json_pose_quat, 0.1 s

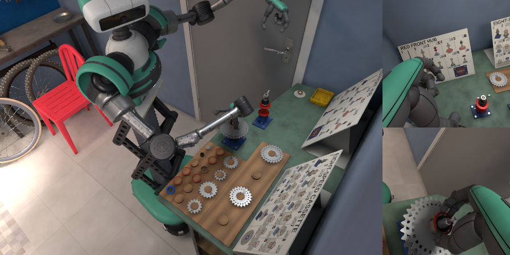R 445 -5 137, 0 1 -100, -33 94 1, 35, tips 16 22 124, 24 72 125, 6 73 125, -10 43 56, -22 42 51. L 553 281 431, -11 -41 -91, -96 28 -1, 40, tips 16 -9 117, 15 -85 118, 6 -43 75, -9 -40 66, -21 -39 60. Base. Camera 567 -792 995, -26 62 -74, 95 28 -10
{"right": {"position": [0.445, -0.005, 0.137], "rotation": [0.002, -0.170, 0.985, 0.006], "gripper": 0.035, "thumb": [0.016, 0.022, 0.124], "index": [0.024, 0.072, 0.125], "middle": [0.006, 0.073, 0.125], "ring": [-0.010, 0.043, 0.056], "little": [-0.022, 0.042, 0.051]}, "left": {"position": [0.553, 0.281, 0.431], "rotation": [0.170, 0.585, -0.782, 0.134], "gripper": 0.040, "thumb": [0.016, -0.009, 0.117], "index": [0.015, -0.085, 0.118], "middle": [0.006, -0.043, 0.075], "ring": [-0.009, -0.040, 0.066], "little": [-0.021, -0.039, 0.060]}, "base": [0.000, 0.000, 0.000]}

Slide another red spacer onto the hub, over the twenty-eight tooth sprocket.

{"right": {"position": [0.445, -0.005, 0.134], "gripper": 0.021, "thumb": [0.017, 0.033, 0.122], "index": [0.023, 0.067, 0.124], "middle": [0.006, 0.068, 0.124], "little": [-0.021, 0.042, 0.051]}, "left": {"index": [0.015, -0.085, 0.117], "middle": [0.006, -0.044, 0.075], "ring": [-0.009, -0.040, 0.065]}}
